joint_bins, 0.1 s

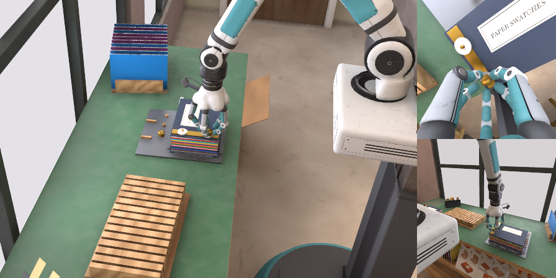R joints 4 37 119 0 24 167, 505 -30 108, 0 0 -100, -99 -16 0, 31, tips 0 -24 147, 23 -7 147, 14 19 147, -14 19 146, -23 -7 146. Torso joints 784. Base. Camera 323 1270 1076, 11 -78 -61, -98 -18 6

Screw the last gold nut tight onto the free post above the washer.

128 126 128 128 130 128 53 128 127 128 129 127 128 128 129 128 127 128 128 127 128 128 128 128 128 128
